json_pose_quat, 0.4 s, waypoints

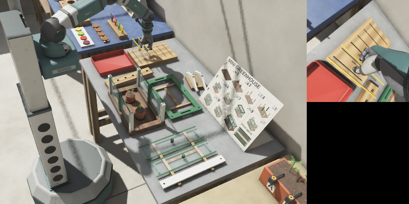R 617 192 82, -60 0 -80, 80 0 -60, 9, tips 16 44 123, 22 67 93, 5 67 100. Base. Camera -181 -1346 1233, 38 63 -68, 88 -47 5
{"arm": {"position": [0.617, 0.192, 0.082], "rotation": [0.223, -0.669, -0.673, 0.224], "gripper": 0.009, "thumb": [0.016, 0.044, 0.123], "index": [0.022, 0.067, 0.093], "middle": [0.005, 0.067, 0.100]}, "base": [0.000, 0.000, 0.000]}

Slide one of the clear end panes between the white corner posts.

{"arm": {"position": [0.618, 0.192, 0.083], "rotation": [0.224, -0.669, -0.673, 0.223], "gripper": 0.000, "thumb": [0.022, 0.069, 0.108], "index": [0.022, 0.068, 0.093]}, "base": [0.000, 0.000, 0.001]}
